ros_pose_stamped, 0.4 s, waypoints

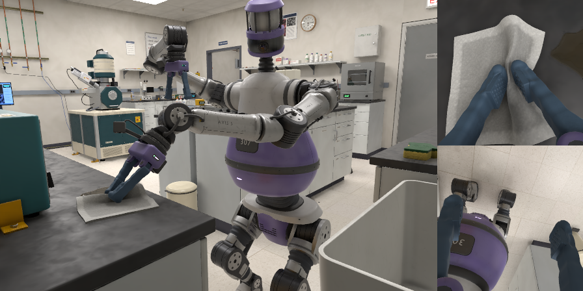R 408 -121 1107, 0 0 -100, 0 -100 0, 100. L 820 191 920, 72 -8 -69, -11 -99 0, 5. Camera 1088 770 1130, -69 -70 -19, -71 71 -2
right_pose: {position: {x: 0.4082, y: -0.1208, z: 1.1068}, orientation: {x: -1.000, y: 0.001, z: 0.000, w: 0.001}}
right_gripper: {position: 0.1000}
left_pose: {position: {x: 0.8199, y: 0.1912, z: 0.9196}, orientation: {x: 0.917, y: -0.049, z: 0.395, w: 0.020}}
left_gripper: {position: 0.0050}

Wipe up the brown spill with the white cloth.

right_pose: {position: {x: 0.4086, y: -0.1207, z: 1.1066}, orientation: {x: -1.000, y: 0.000, z: 0.000, w: 0.000}}
left_pose: {position: {x: 0.8183, y: 0.1346, z: 0.9156}, orientation: {x: 0.918, y: -0.049, z: 0.394, w: 0.022}}
left_gripper: {position: 0.0063}
